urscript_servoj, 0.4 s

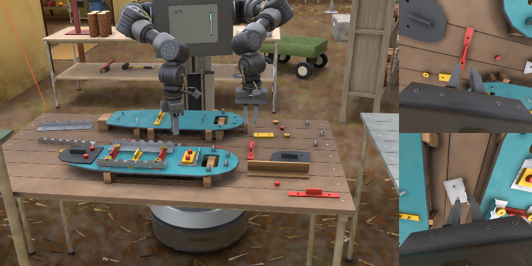R joints 97 1 -121 58 -67 23 47, 634 -101 93, -1 0 -100, 98 22 -1, 22. L joints 101 10 -122 64 -67 23 -46, 640 176 116, -1 0 -100, -20 -98 1, 22. Torso joints 729. Base. Camera 2108 -79 734, -91 4 -41, 6 100 -3
servoj([1.7009, 0.0110, -2.1189, 1.0126, -1.1675, 0.3974, 0.8237]) # right
rq_move(204) # right
servoj([1.7628, 0.1725, -2.1376, 1.1216, -1.1617, 0.4052, -0.7981]) # left
rq_move(204) # left
set_torso([0.729])
set_base([0.000, 0.000, 0.0000])

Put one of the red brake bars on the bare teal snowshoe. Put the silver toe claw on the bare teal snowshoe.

servoj([1.6708, 0.0079, -2.1241, 0.9982, -1.1495, 0.3732, 0.8277]) # right
servoj([1.6840, 0.1351, -2.1766, 1.0074, -1.1086, 0.3998, -0.8459]) # left
